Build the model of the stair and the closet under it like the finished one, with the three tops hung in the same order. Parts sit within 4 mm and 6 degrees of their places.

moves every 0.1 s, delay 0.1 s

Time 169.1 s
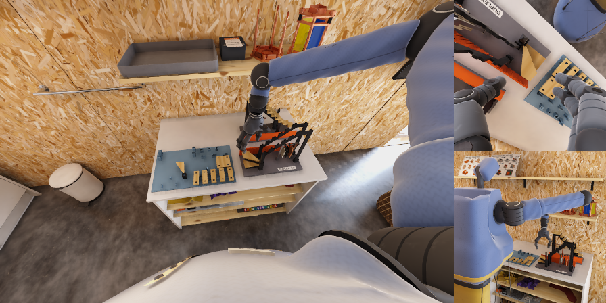C552 R526662391497600499421497438094t500441676i515557678m485558678e624530361 E491552

R459529499501522501500
R460530499501522500500
R461532499501521500500
R462532499500519500500e466529515
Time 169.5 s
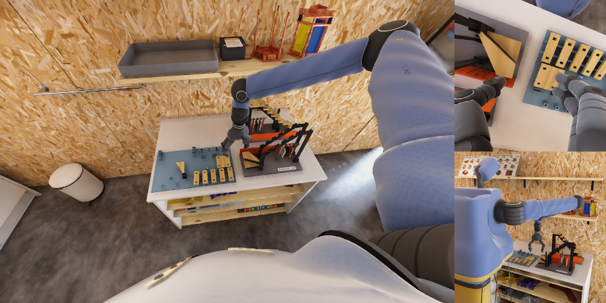C552 R508676391497600500405498468094t500441676i515557678m485558678e607541371 E491552

R465531499500514500500e467528511
R469530500501510501500e470525509
R478526498e480523505
R487517499501502500500e487516503
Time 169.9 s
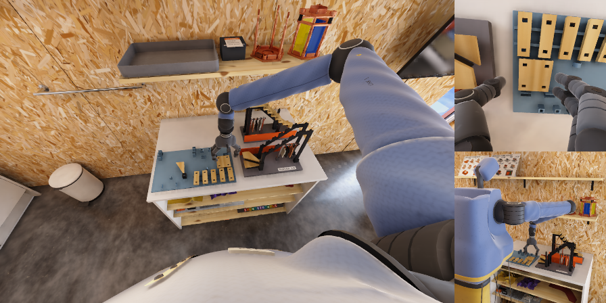C552 R494690392497600500401497488094t500441676i515557678m485558678e592553377 E491552

R493510499
R497506499
hold
hold
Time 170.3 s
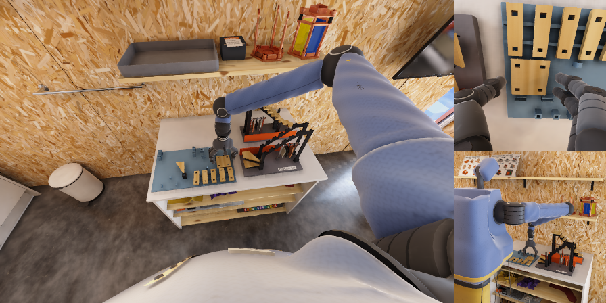C552 R492695392498600501401498489094t500441676i515557678m485558678e587557378 E491552

hold
hold
R499499499
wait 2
R504489499500499500500t500505500i500496500m500496500
R511479499500497500500t500513500i500488500m500489500
R522471499500494501500m500489500
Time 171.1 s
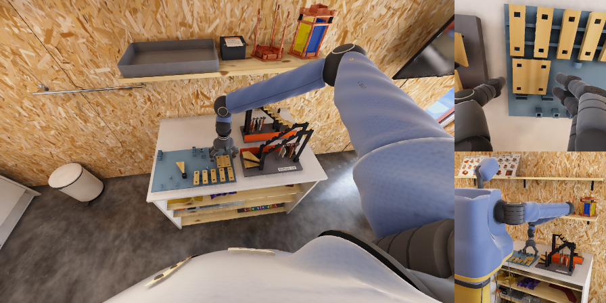C552 R493692392497600501401497488090t500443677i515556678m485556678e588556377 E491552

R531467499500489500500t500511500i500488500m500488500
R537466499500484500500t500511500i500488500m500488500e535470488
R538467500499480500500t500511500i500488500m500488500
R539467500499478500500t500512500i500488500m500487500
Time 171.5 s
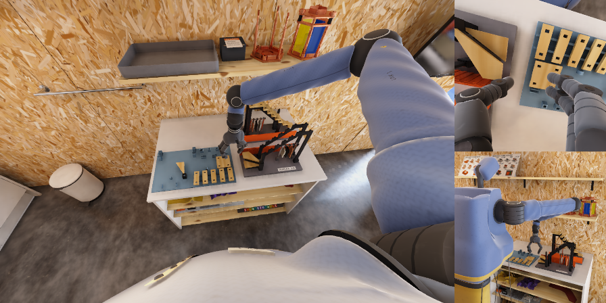C552 R507680392496600501405497469059t500459677i515540678m485541679e602547373 E491552

R541470499499477500500t500512500i500487500m500487500
R541469500500477500500t500512500i500487500m500487500
R541470500499477500500t500512500i500487500m500487500e537478477
R541470500499478500500t500504499i500497499m500496499e534478476
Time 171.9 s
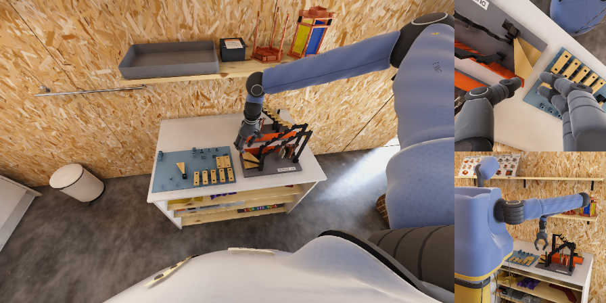C552 R525666392495600499422496437029t500473677i515525678m485525679e620536364 E491552

R541470499499478500500t500511496i500491497m500491497e533480475
R541470500499477500500t500502499i500497499m500497499e531482475
R542471500499477499500t500509498i500492498m500492498e529485475
R541472500499478499500t500513495i500489496m500488496e529485474
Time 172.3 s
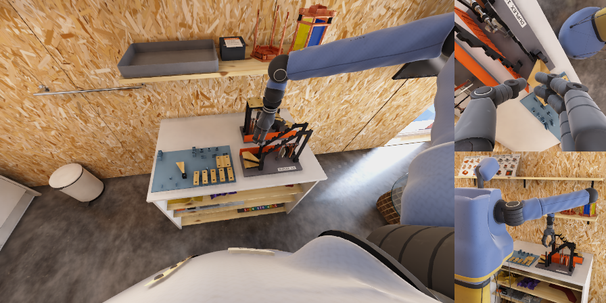C552 R544652392495600497449495414014t500481675i515518677m485518677e635525353 E491552

R542472500499477499500t500498501i500501501m500500501e527487474
R542473500499477499500t500493504i500505503m500506503e526489474
R543474500499478499500m500508503e526491473
R543474500499479499500e523492474
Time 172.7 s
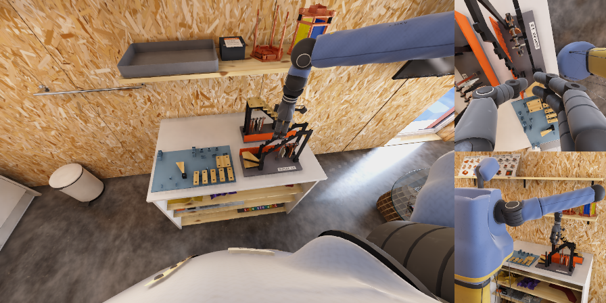C552 R563641392497600495481494402012t500482676i515516677m485516678e648519340 E491552

R543475500499480499500t500499500e522494474
R542478500500485499500i500501500e520496475
R538482499500490499500
R529489499
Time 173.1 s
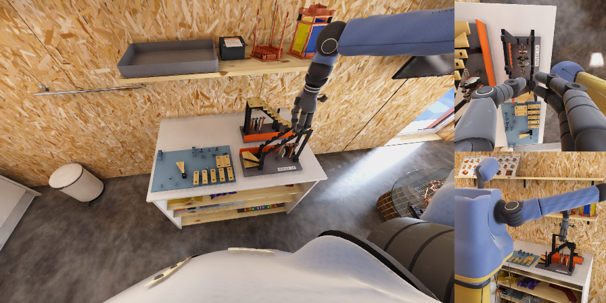C552 R582631392498600494508494400015t500480676i515518678m485519678e658516327 E491552

R520497500500498499500
R511501500
R504502500
hold
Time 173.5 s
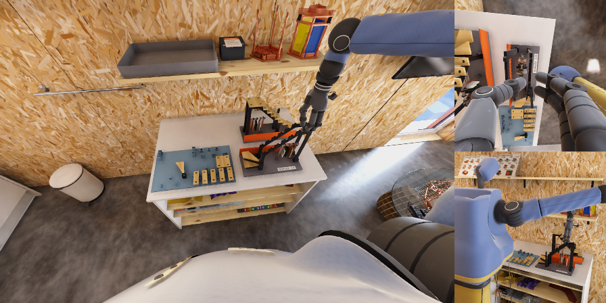C552 R591630392499600494511494401016t500480676i515519678m485519678e663518322 E491552

R499499498
hold
hold
hold
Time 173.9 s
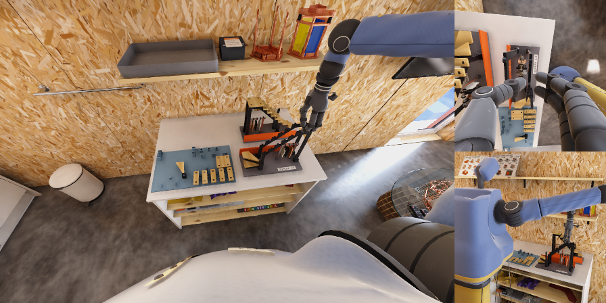C552 R591631392499600494511494401016t500480676i515519678m485519678e663518322 E491552

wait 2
R499507499
R498516499500500499500
R499518499
R499515499e498505504
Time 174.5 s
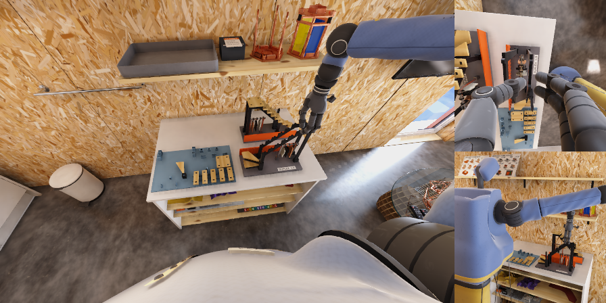C552 R591634392500600494511494401016t500480676i515519678m485519678e663519323 E491552

R499509498
R499504498
R499501498
hold
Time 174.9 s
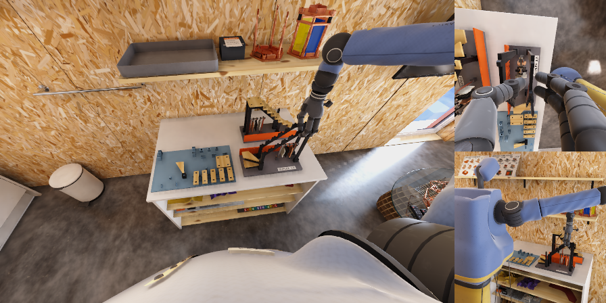C552 R591639392500600494511494401016t500480676i515519678m485519678e662520324 E491552

hold
hold
Rt500505500i500495500m500495500
hold
Ri500495500m500495500
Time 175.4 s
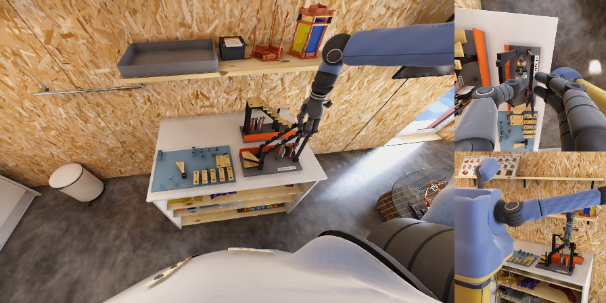C552 R591640392500600494511494401011t500482676i515516678m485517678e662520324 E491552

Rt500505500i500494500m500495500
Ri500495500m500495500
Rt500502500i500494500m500495500
Rt500504498i500496498m500497498
